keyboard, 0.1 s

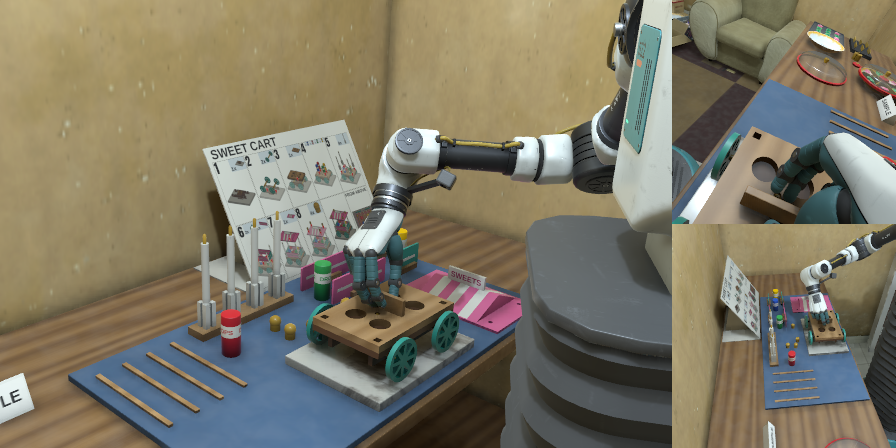R 95 498 1038, 18 96 -21, -68 -3 -73, 23, tips 15 28 124, 23 66 125, 6 65 125, -10 40 61, -22 40 55. Base. Camera 617, 1 34 94, 100 -3 0

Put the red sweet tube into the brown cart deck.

> r8 x1
